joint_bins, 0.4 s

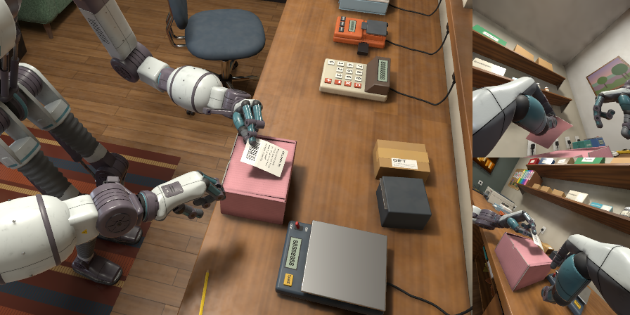R joints 37 71 -40 124 51 -15 10, 599 -210 897, 36 34 -87, 64 59 50, 29, tips 22 24 153, 22 92 155, 9 54 93. L joints 26 17 -16 100 141 -40 -96, 647 -3 921, 41 -90 -16, -31 3 -95, 0, tips 22 -51 152, 25 -67 155, 9 -56 80. Torso joints 477. Base. Camera 835 -764 1743, -19 63 -75, 96 29 0

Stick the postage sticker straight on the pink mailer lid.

128 128 128 128 128 128 128 61 128 128 128 128 128 128 128 128 128 130 140 121 135 116 141 133 0 128 128 128 128 128 128 128 128 128 128 128 128 128
